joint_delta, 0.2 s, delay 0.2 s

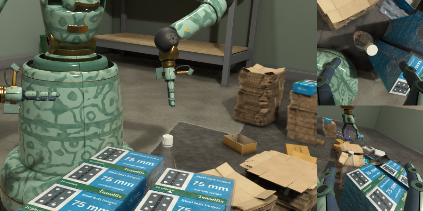R joints 20 29 -6 86 115 -80 -26, 398 -124 498, 11 99 -9, 93 -7 36, 83, tips 0 -49 96, 0 49 97. L joints 77 67 -107 131 30 -64 -120, 331 202 439, 26 2 -97, 89 -38 23, 75, tips 0 43 96, 0 -42 97. Torso joints 44. Camera 1217 -256 730, -87 41 -29, 41 91 5

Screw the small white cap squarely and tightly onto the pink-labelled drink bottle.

R501500500499500500500500 L487550498568417482531501t500500500i500499500
